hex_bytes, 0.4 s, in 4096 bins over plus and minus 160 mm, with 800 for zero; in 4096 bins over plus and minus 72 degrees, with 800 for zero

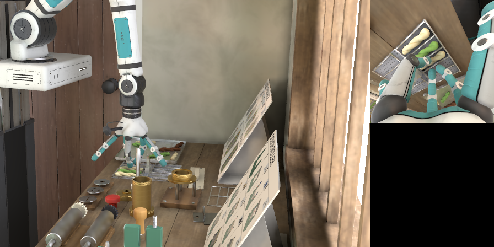R -159 570 1807, 0 100 0, 17 0 99, 17, tips 0 -17 147, 112 -36 130, 10 13 147, -10 14 147, -112 -36 130. Base. Camera 1423, 1 24 97, 100 -2 0

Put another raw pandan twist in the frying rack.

8419CE6478027FF816DEA8007E280080080080081381C8007ED817801800800800800800800
